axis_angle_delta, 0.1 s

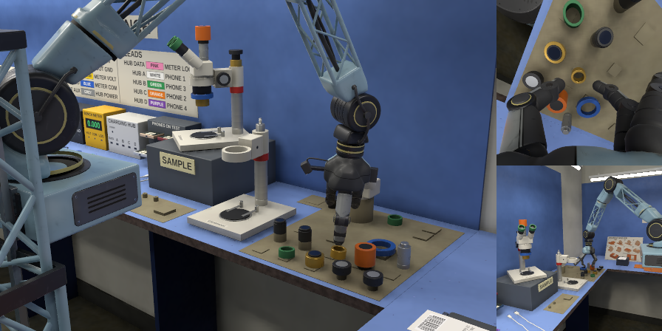R 608 -296 73, 0 9 -100, 91 42 4, 51, tips 0 -38 176, 30 124 157, 0 36 178, -30 124 158. Base. Camera -526 -855 599, 78 56 -29, 58 -82 -2

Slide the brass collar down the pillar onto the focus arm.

position: 0.0 0.1 -1.4; rotation: 0.01 0.01 -1.00 0.5; gripper: 5.1; thumb: 0.0 0.0 0.0; index: 0.0 0.0 0.0; middle: 0.0 0.0 0.0; ring: 0.0 0.2 -0.1
